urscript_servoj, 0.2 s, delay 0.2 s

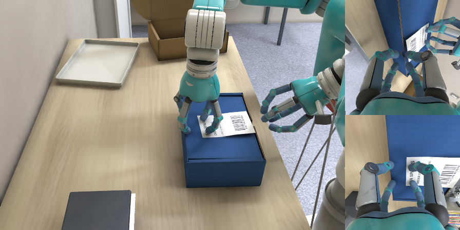R joints 101 28 -75 76 97 -90 -57, 507 -26 88, 3 0 -100, -59 80 -2, 52, tips 0 -32 123, 25 0 123, 0 33 123, -31 0 123. L joints 96 31 -74 141 -132 100 152, 352 10 99, 67 -27 -70, 72 49 50, 24, tips 0 19 123, 19 0 123, 0 -19 123, -18 0 123. Torso joints 308. Base. Camera 698 552 573, -18 -77 -61, -97 23 0
servoj([1.7701, 0.4906, -1.3134, 1.3319, 1.6946, -1.5767, -1.0007]) # right
rq_move(150) # right
set_thumb([0.000, -0.032, 0.123]) # right
set_index([0.025, 0.000, 0.123]) # right
set_middle([0.000, 0.033, 0.123]) # right
set_ring([-0.031, 0.000, 0.123]) # right
servoj([1.6765, 0.5332, -1.2986, 2.4605, -2.3031, 1.7420, 2.6453]) # left
rq_move(206) # left
set_thumb([0.000, 0.019, 0.123]) # left
set_index([0.019, 0.000, 0.123]) # left
set_middle([0.000, -0.019, 0.123]) # left
set_ring([-0.018, 0.000, 0.123]) # left
set_torso([0.308])
set_base([0.000, 0.000, 0.0000])

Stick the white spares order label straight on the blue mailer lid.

servoj([1.7640, 0.4882, -1.3252, 1.3332, 1.6810, -1.5733, -0.9979]) # right
rq_move(183) # right
set_index([0.032, 0.000, 0.123]) # right
set_middle([0.000, 0.026, 0.124]) # right
set_ring([-0.032, 0.000, 0.123]) # right
servoj([1.6058, 0.4883, -1.3910, 2.4288, -2.4091, 1.7487, 2.6795]) # left
rq_move(205) # left
set_thumb([0.000, 0.018, 0.123]) # left
set_middle([0.000, -0.020, 0.123]) # left
set_base([0.000, 0.000, -0.0001])
